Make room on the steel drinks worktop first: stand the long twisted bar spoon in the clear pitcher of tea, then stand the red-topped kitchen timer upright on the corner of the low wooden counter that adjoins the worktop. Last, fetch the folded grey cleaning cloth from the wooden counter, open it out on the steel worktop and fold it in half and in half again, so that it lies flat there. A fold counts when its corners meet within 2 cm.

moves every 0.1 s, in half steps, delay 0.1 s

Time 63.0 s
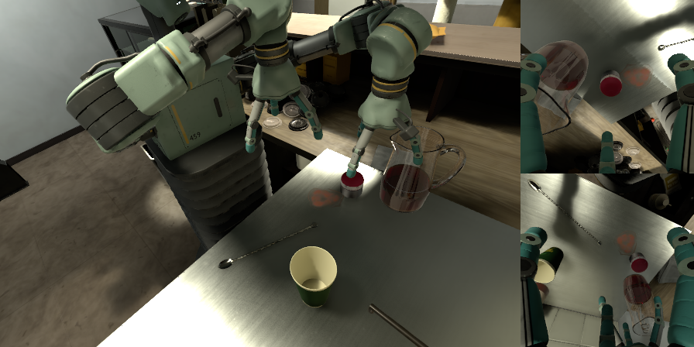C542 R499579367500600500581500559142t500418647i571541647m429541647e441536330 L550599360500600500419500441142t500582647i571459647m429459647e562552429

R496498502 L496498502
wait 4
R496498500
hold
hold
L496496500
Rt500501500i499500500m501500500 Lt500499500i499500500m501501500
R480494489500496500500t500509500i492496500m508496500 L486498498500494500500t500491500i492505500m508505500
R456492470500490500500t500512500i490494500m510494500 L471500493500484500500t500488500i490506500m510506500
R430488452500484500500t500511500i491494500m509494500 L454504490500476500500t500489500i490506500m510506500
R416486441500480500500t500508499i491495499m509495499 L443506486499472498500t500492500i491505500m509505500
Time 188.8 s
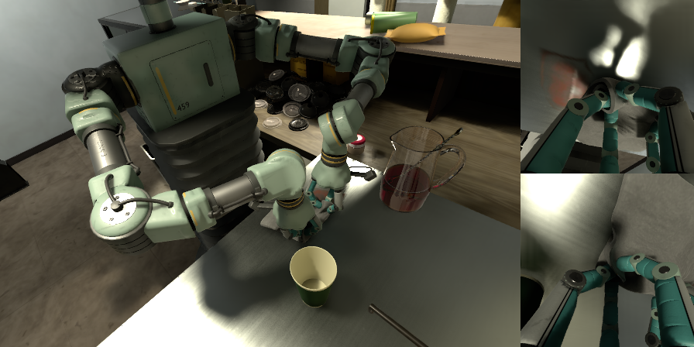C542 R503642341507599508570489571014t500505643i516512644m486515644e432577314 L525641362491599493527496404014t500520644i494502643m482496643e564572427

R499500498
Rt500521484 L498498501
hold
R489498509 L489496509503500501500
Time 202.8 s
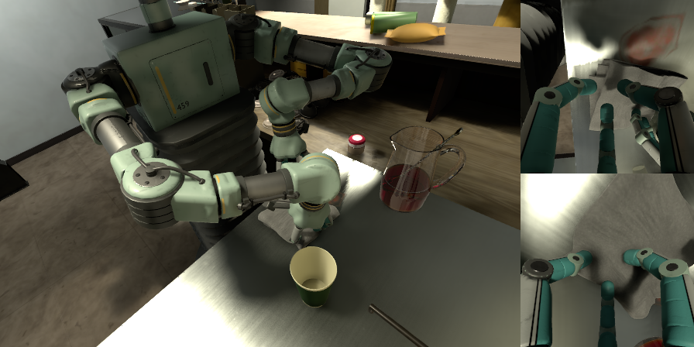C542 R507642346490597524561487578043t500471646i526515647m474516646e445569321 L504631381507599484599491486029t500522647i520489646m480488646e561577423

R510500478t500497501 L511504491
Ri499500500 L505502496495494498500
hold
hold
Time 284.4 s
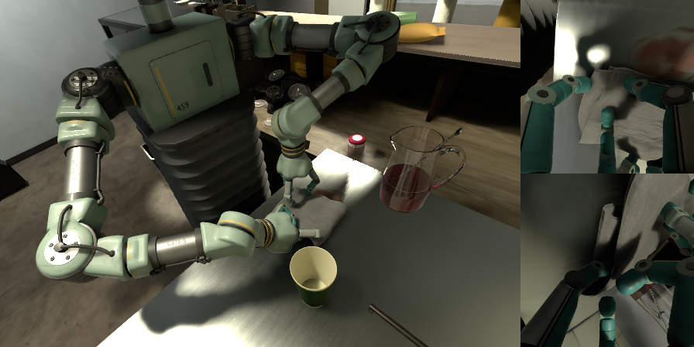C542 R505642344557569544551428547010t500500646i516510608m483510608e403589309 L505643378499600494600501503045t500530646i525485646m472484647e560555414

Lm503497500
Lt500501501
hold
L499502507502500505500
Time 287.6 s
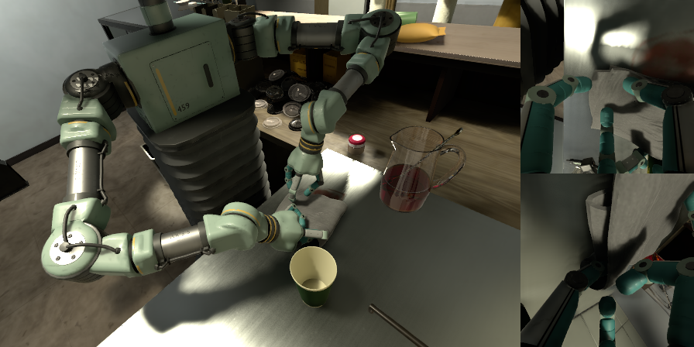C542 R511641341564569533555429544010t500500647i516510608m483510608e404590310 L505641378472596492596528502043t500530646i525485646m474485646e567558430

R498498501501500502500
R500500500501504506500
R503502501499510513500
R504504500499514518500
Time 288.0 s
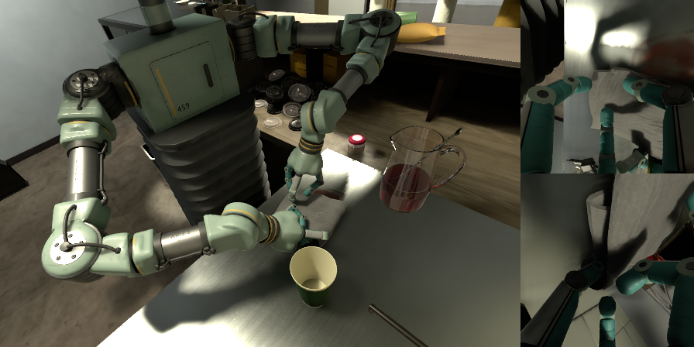C542 R511642341563571532557430543010t500500647i516510608m483510608e405589310 L505641378472596492596528502044t500530646i525485646m474485646e567558430

R504504500501516522500
R506506499501516522500
R504506500500516520500
R504508500499512513500t500499499
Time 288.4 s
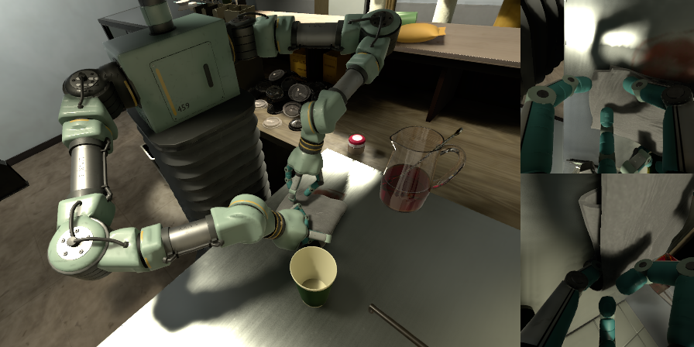C542 R512643341557578527568437537010t500501647i516510608m483510608e410587310 L505641378472596492596528502044t500530646i525485646m474485646e567558430

R502508499e520494504
R502512499e511498504
R500512500t500498501
R500514500 Lt500503501
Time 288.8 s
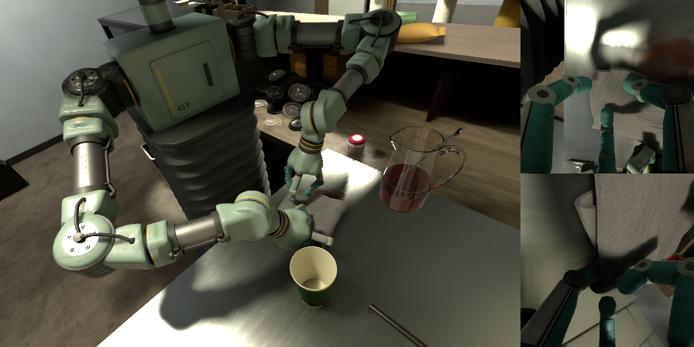C542 R512645340555580525571439535011t500502645i516510608m483510608e412586310 L505641378472596492596528502044t500530646i525485646m474485646e567558430

R500514500
Rt500495503
Rt500493504
Rt500491506
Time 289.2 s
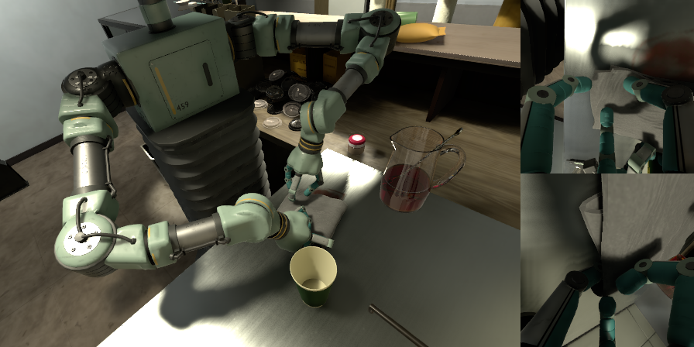C542 R512646340555579525571439535013t500505643i516510608m483510608e412586310 L505641378472596492596528502044t500530647i525485646m474485646e567558430

Rt500490506 Lt500502501
Rt500489507
Rt500488507
Rt500487507 L499494503t500492500i493504500m507504500
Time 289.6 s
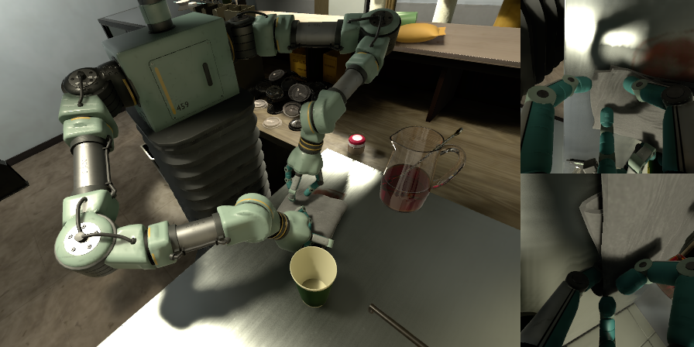C542 R512646340555579525571439535013t500505644i516510608m483510608e412586310 L505641378472596492596528502044t500530647i525485646m474485646e567558430

Rt500486507 L498482505t500488500i490506500m510506500
R499508503t500486507 L495470504t500491500i493504500m507505500
Rt500485507 L493462503t500489496i487508494m513508494
Rt500484507 L483464492500494496500t500479489i475515484m525515484
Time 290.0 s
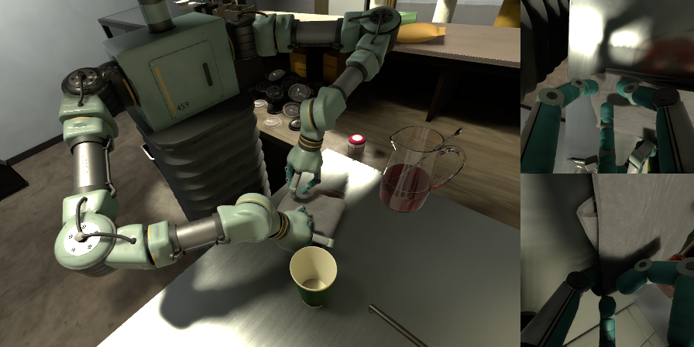C542 R512645340555579525571439535012t500504645i516510608m483510608e412586310 L505638378472596492596528502022t500519646i516491646m483490646e567556430

Rt500484507 L469472481503482488500t500499501i499500501m501501501
Rt500483507 L452482467505470482500t500498500i498501500m502501500
R498510501501500502500t500483507 L444490457505462478500t500509504i509494506m491494506
L437494454505458476500t500505502
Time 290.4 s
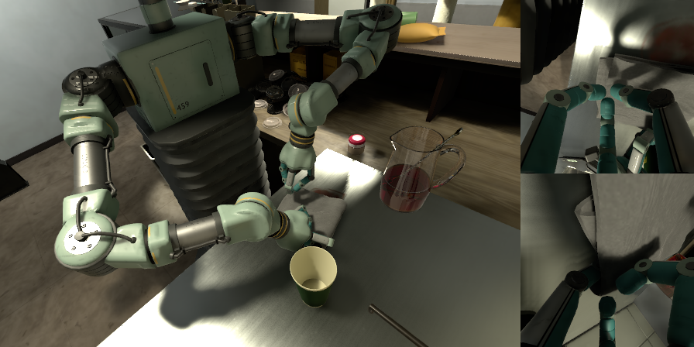C542 R513645340555579525571439535011t500502645i516510608m483510608e412586310 L500635374480598491597521515008t500513644i510495643m490495643e563554420

Rt500483508 L435496453505458476500
Rt500482508 L435496453505458476500m497498502
L436498450505458476500
R496512502t500482508 L438500451505458476500e411508391
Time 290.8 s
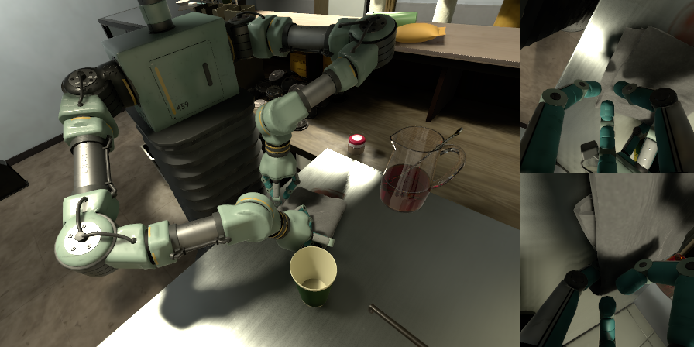C542 R513645340555579526571439535011t500502646i516510608m483510608e413586310 L490634367496600491593507537019t500518647i515492646m484491647e552554401

L443504456505460476500e414522407
Rt500481508 L455512463504468480500e432538432
L471522476e456546461
L487532486e480546485
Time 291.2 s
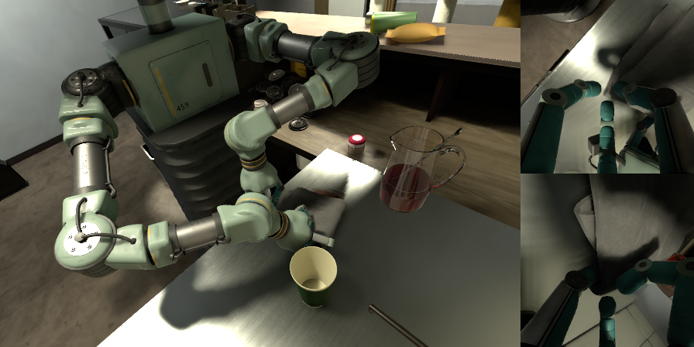C542 R513645340555579526571439535011t500502646i516510608m483510608e413586310 L483636360508599494584496554019t500518647i515492646m485492647e540558389

Rt500480508 L496538491
L503538492
Rt500478509 L507538490m498495501
L510534489m497494501
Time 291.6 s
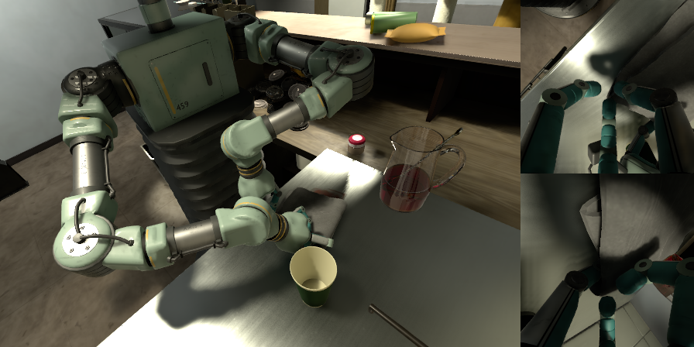C542 R512645340558577527567436537011t500503645i516510608m483510608e411587310 L482641360509599492583497555017t500518647i515492646m487495646e540564389

Rt500477509 L513522485m496493501
Rt500477509 L511510486m495491502
Rt500477509
Lm495491502
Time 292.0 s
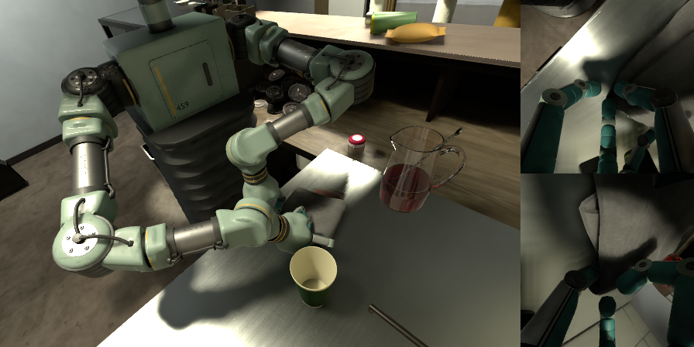C542 R513645340556578529568437537010t500501646i516510608m483510608e411587310 L485644358509599493583497555018t500518647i515492646m486493646e540566390

Lm495491502
Lm495491501
Rt500478508 Lm495492501
hold
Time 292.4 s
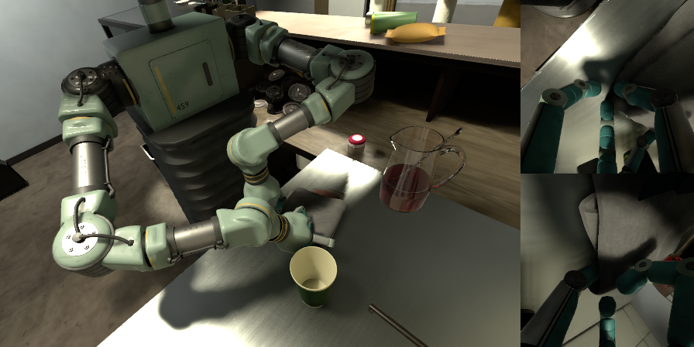C542 R512645340556578529568437537010t500500647i516510608m483510608e412586310 L485644358509599493583497555019t500518647i515492646m485491646e541566390

R495514509 L498498495495502504500
R494512511t500478508 L499498498489502509500
R492512512 L500498500484500514500
R489514514t500479508 L503498501483500516500m496494501e538532546
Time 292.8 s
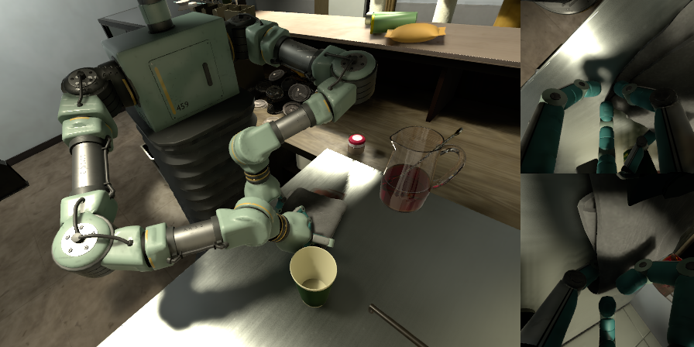C542 R512644340556578528569438536011t500498647i516510608m483510608e412586310 L485644358505599488583503556021t500518647i515492646m483489647e543567393

R489514514 L502498504481500517500m497496501e539542553
R486514513 L502498505481500517500
R486514513t500481507 L504500509481498517500m500500501e538556564
R485514511 L504500509481498517500m503505499e532560567
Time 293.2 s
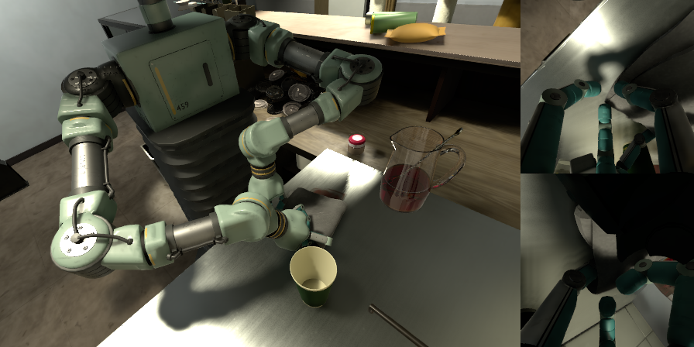C542 R511644341556579526571439535011t500498648i516510608m483510608e411586310 L485644358495598478582516555024t500518646i515492646m481485648e549574401

R487514510t500482507 L503500507486498513500e524550553
Lm503505499e512530532
Rt500483507
Lm502503499
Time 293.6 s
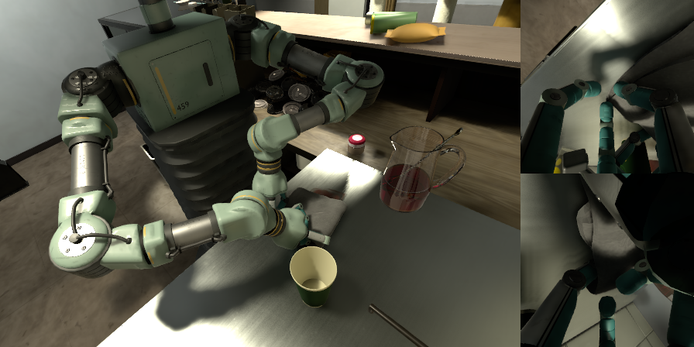C542 R511644341556579525571439535011t500498648i516510608m483510608e410586310 L485644359490596472580524555021t500518646i515492646m483489647e552580407

Rt500484507
Lm502502499
R494510505 Lm502502499
R495504504t500484506 Lm503502499
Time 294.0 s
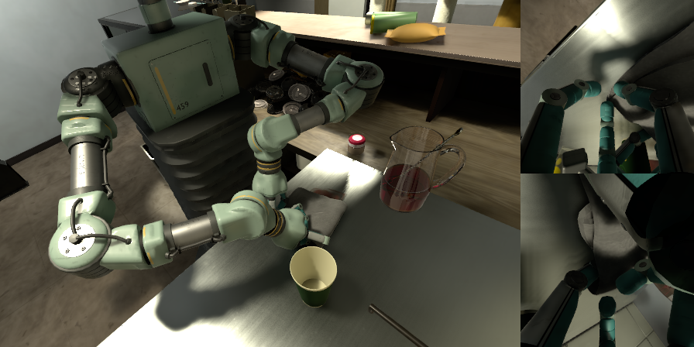C542 R510644341556579525571439535010t500499648i516510608m483510608e410586310 L485644359490596472580524555020t500518646i515492646m484490647e552580407

R495498504
R495494502
R488494499 Lt500501501
R477498493t500488504
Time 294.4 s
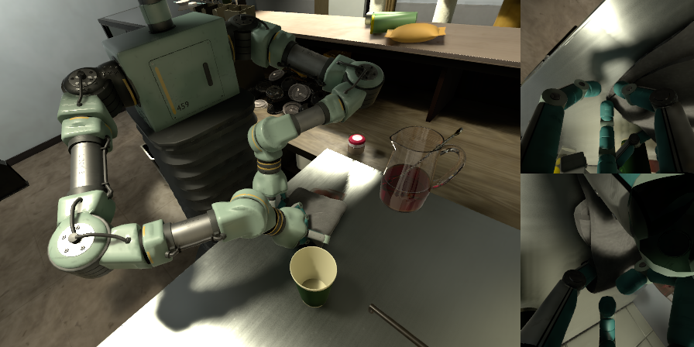C542 R510643341555579526571439535013t500495649i516510608m483510608e410585309 L485644359490596472580524555019t500518647i515492646m485491647e552580407

R470500487t500491503 Lm502502500
R466502487t500493503
R463502486t500495502
R464504488t500496502 Lm501502499
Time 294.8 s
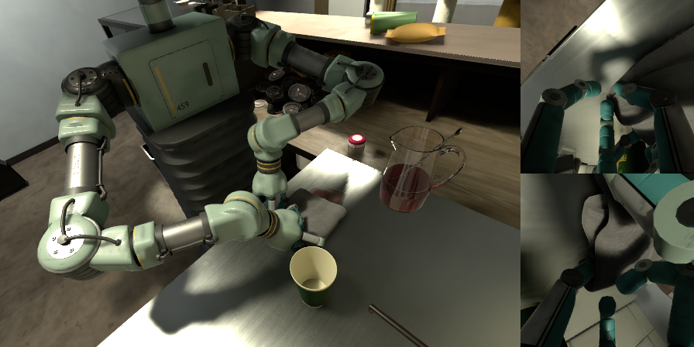C542 R506643339555579525571439535014t500494650i516510608m483510608e406585308 L485644359490596472580524555019t500518647i515492646m485491647e552580407

R464502488t500497501
R462502489t500498501
R456496494t500498501 Lt500500499
R447492500t500499501 Lm500502499
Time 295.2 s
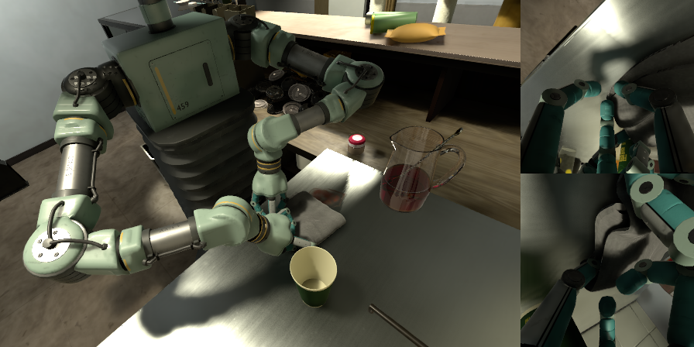C542 R501643337555580525572439535012t500496649i516510608m483510608e400584307 L485644359490596473580524555019t500518647i515492646m485491647e552580407

R442486507t500499500
R437482511t500501500e448484493
R443484515
R458488514t500502499i504497501 Lm495503501
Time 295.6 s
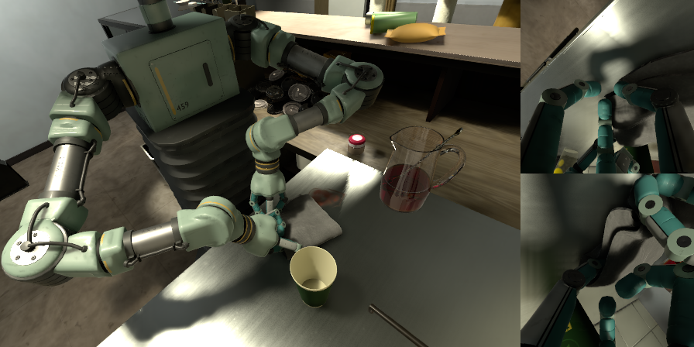C542 R492641336555580525573440534010t500497649i512511607m483510608e392582306 L484644359491596472581523554016t500517646i515492646m490492645e551580407

Rt500502499i505497501 Lt500501501m493502501
Ri504499501 L503496497501498502500m494499501
Rt500501499i504500501 L502498499m495499501
Lt500500501m496498501
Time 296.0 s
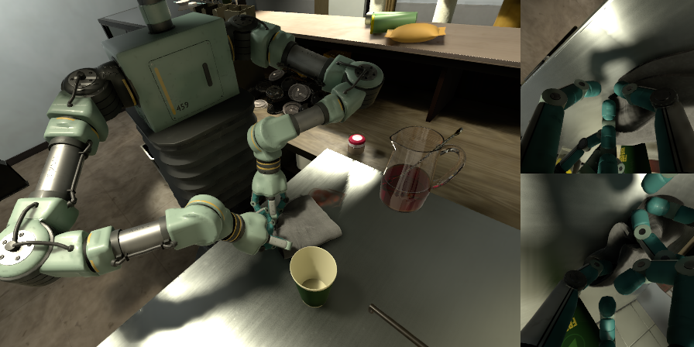C542 R489640338555580526572439535010t500499647i517508608m483510608e390582306 L485644359491596472580524555019t500518646i515492646m484494646e552580408

R500498504t500501499 Lm497498501
Ri501502501 Lm498497501
hold
L498496501m500497500
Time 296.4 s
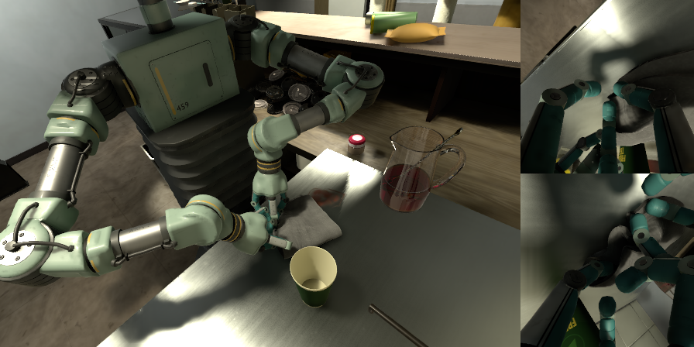C542 R489640338555580526572439535010t500500646i518508608m483510608e390582306 L485644359491596472580524555020t500517647i515492646m482493647e552580408

Ri500502501 L496488502m500497500
L495478504t500506500i504498500m497495500
L494470507t500514500i509494500m491490500
Ri499502501 L499464512500502500500t500511499m490489500
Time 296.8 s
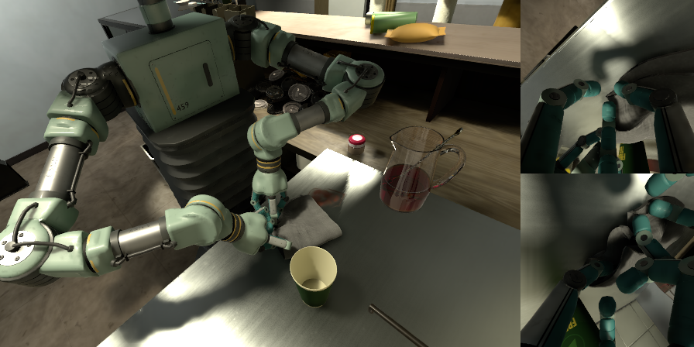C542 R489640338555579526571439535010t500500646i518509608m483510608e390582306 L485642359491596472580524556027t500522647i518490646m480491646e552579407

L521460521503508497500t500506500m491489500
L545456532507512492500m493491500
L568456540510518489500t500499500m496493500
Ri500499500 L580460545512518488500t500497499i496503499m504503499e546434554
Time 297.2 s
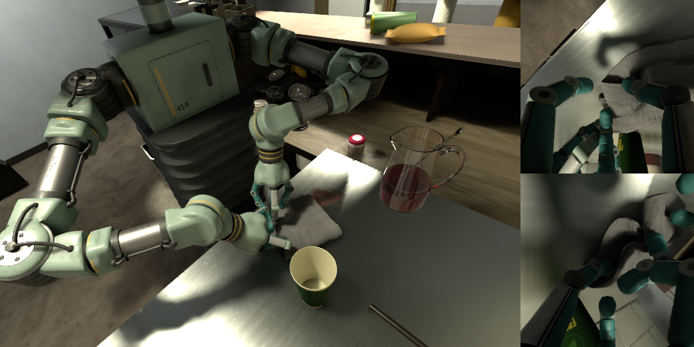C542 R489640338555579526571439535010t500500646i517511609m483510608e390582306 L490636363492597476583520552045t500528647i524486646m471481646e556573411

L583462548512518488500t500492497i489507496m513510496e544434559
L586462549512518488500t500486494i482511492m521515492
L584462550512518488500t500485494i482510491m520513491
L583462548512518488500t500507503i509495504m494497504
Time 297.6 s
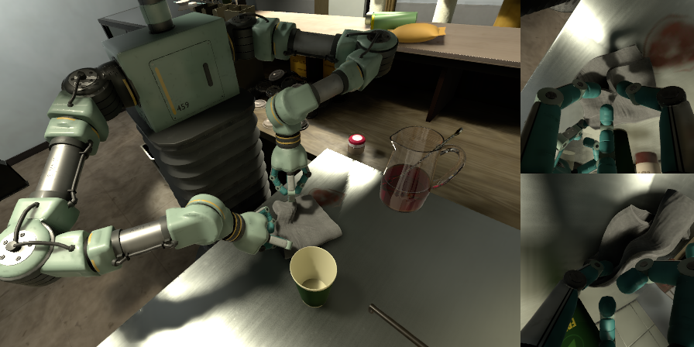C542 R490640338555580526572440535010t500500646i517510609m483510608e390582306 L504631371496598482589511545010t500516642i509495640m488493640e563563421

L583464548512518488500
L578464546510518489500t500513505m486492507
R499498503 L557474534
L531484521505508496500
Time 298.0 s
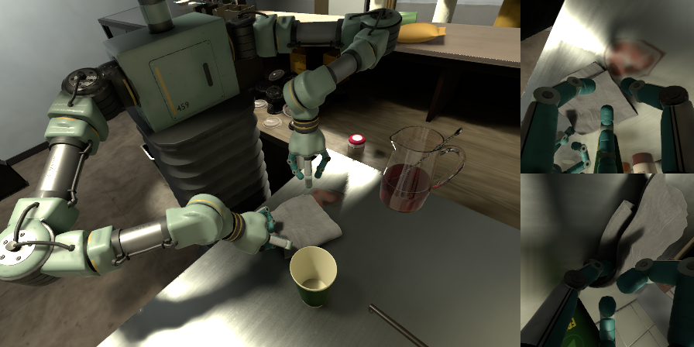C542 R490640338555580526572440535010t500500646i517510609m483510608e390582306 L517626378500599488593504536038t500528647i523487647m477486647e567556431

L510494508504502498500
hold
hold
hold
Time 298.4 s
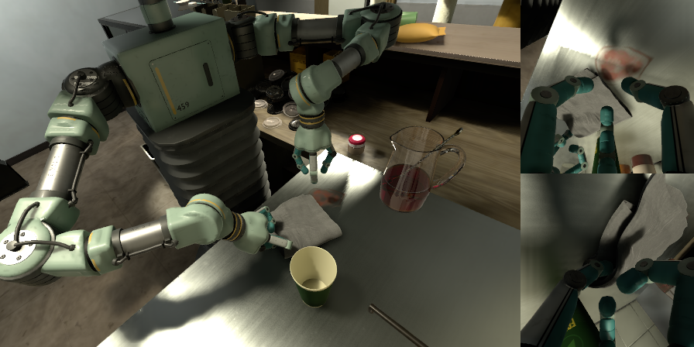C542 R490640338555580526572440535010t500500646i517510609m483510608e390582306 L518625379501599490593503535039t500528647i524486647m476486647e568555432

L494506472502512499500
L492516442506524499500
L486524416508534499500e469498411
L484528406510536498500
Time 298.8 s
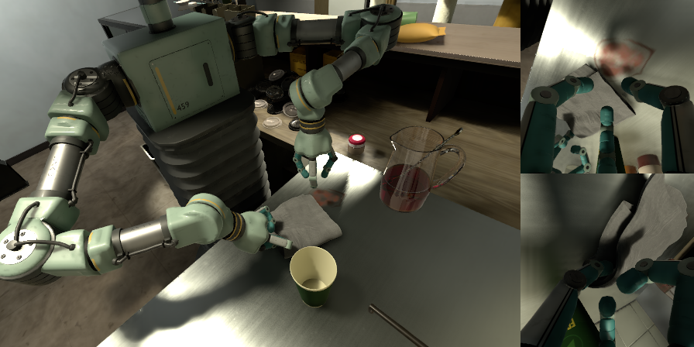C542 R490640338555580525572440535010t500500646i517510609m483510608e390582306 L517627372500600492596502526039t500528647i524486647m476486647e565555425

L483526403508538499500
L483528404508538499500
L484528411508536499500
L485532419508532499500
